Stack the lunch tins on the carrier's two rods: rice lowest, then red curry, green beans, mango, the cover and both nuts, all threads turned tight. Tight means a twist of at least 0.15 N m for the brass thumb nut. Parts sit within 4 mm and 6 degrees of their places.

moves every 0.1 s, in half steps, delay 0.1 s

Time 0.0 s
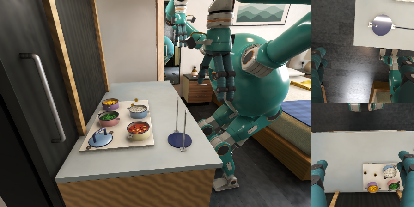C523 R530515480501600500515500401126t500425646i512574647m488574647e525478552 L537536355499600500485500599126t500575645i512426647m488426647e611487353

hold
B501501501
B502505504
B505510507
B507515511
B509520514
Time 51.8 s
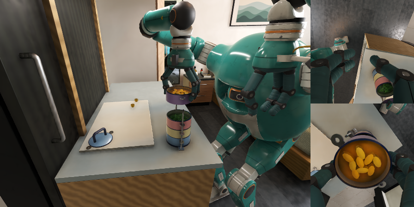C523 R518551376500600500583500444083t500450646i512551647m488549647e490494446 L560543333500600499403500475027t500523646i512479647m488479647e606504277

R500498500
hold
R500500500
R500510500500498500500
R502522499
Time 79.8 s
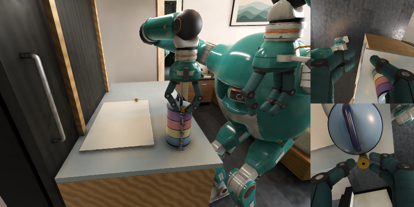C523 R519557362500600500599500490025t500479646i512520646m488520647e492501431 L560543333500600499403500475027t500523646i512479647m488479647e606504277

R497448503 L466500525500504500500
R488434521 L446500540500506500500
R478434541 L432502549500506500500
R466458567 L426502554500506500500
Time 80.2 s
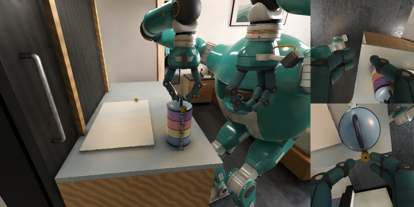C523 R518546365500600500599500490026t500478646i512521646m488521647e492497433 L552543339500600500402500478027t500523646i512479647m488479647e595504279

R456486585e480496589 L424502556500508500500
R451500596e482504600 L424502556501508502500
R451502596e487510602 L426506555501508502500
R450508594e493516602 L426510554501508502500e428496548
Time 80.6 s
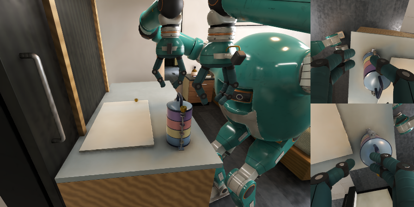C523 R508543384500600499599500490026t500478646i512521646m488521647e489496452 L535544351500600500401500484027t500523646i512479647m488479647e573505287

R452514593e499518600 L429512552500506500500e435500550
R451526591e505522598 L442512541500504500500e449502543
R453536589 L461510528501504502500e469496532
R454540586 L479504514e487492517
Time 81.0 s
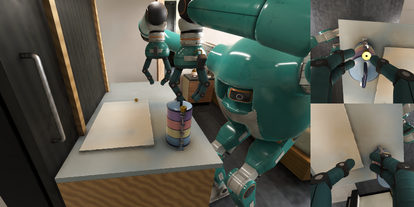C523 R498547404500600499599500490026t500478646i512521646m488521647e488500474 L522546361501600500401501488027t500523646i512479647m488479647e559505298

R456542585 Le499492504
R456544585 L500500500
R456546585
R456546585
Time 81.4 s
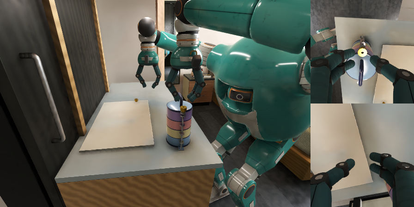C523 R489555420500600499599500490026t500478646i512521646m488521647e494505494 L520546362500600500401500489027t500523646i512479647m488479647e558504300

R456546585
R456544585
R456544585
R456546585
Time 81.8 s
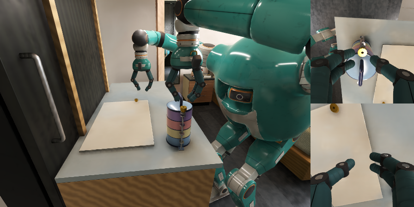C523 R479566441500600499599500490026t500478646i512521646m488521647e503509510 L520546362500600500401500489027t500523646i512479647m488479647e558504300

R456546585
R455548584
R458548580
R466542567
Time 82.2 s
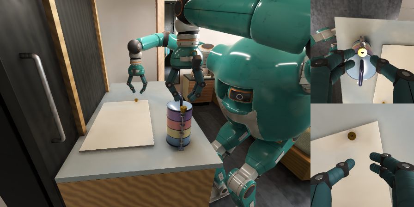C523 R470575457500600499599500490026t500478646i512521646m488521647e512509519 L520546362500600500401500489027t500523646i512479647m488479647e558504300

R477534548
R487520524
hold
R500500500
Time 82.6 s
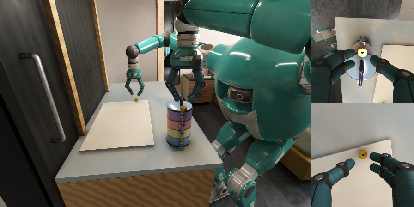C523 R465582468500600499599500490026t500478646i512521646m488521647e515509522 L520546362500600500401500489027t500523646i512479647m488479647e558504300

R500500500502500499500
hold
hold
R501518497 L500504500500488500500
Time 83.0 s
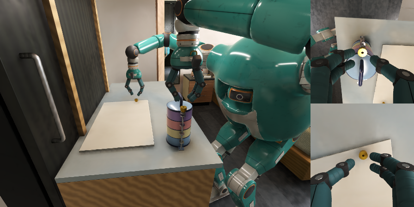C523 R465582468500600500599500490026t500478646i512521646m488521647e515510521 L520546362500600500401500489027t500523646i512479647m488479647e558504300

R501540496t500501500 L497510499500476500500
R499548496t500504498i500498499m500497499 L497512499500472500500
R499544498t500502500i500498500m500498500 L497514499500472500500
R500526500t500503499m500498500 L499516498500476500500
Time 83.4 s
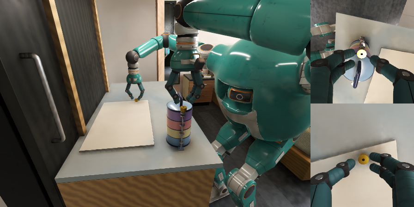C523 R465590468501600500599499490024t500480645i512521646m488520646e513511521 L520548362500600500404500472027t500523646i512479647m488479647e558504300

R500510500t500505499i500496499m500496499 L499520498500480500500
Rt500499500i500499500m500500501 L499526498
R500500500m500501500 L500530500
Rt500497501i500501501 L500520500
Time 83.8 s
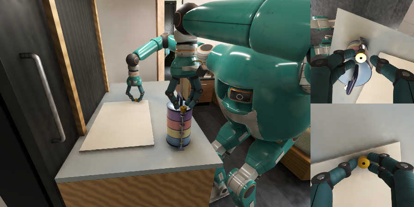C523 R465593468500600500599500490018t500483644i512518646m488518646e512512520 L520552362500600500408500461027t500523646i512479647m488479647e558506299

Rm500501500
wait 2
Rt500505500i500495500m500495500
hold
Rt500505500i500495500m500495500
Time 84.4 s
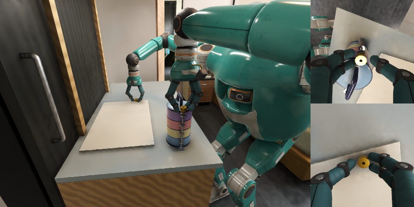C523 R465593468500600500599500490023t500480645i512519647m488520647e512512520 L520555362500600500408500462027t500523646i512479647m488479647e558507299

Rm500495500
Rt500499500i500500499m500495500
Rm500495500
Rt500504499i500496499m500499499
